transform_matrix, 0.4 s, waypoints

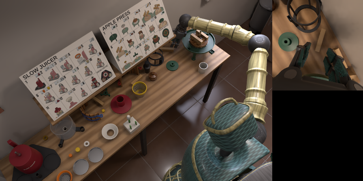R 902 -373 868, 15 20 -97, 79 -61 0, 52. Base. Camera -47 446 2323, 45 -22 -87, -52 -85 -5
matrix: 0.590 0.793 0.150 0.902 0.767 -0.609 0.202 -0.373 0.252 -0.004 -0.968 0.868; gripper: 0.052
base: 0.000 0.000 0.000

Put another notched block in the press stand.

matrix: 0.590 0.792 0.157 0.907 0.767 -0.610 0.197 -0.373 0.252 0.005 -0.968 0.857
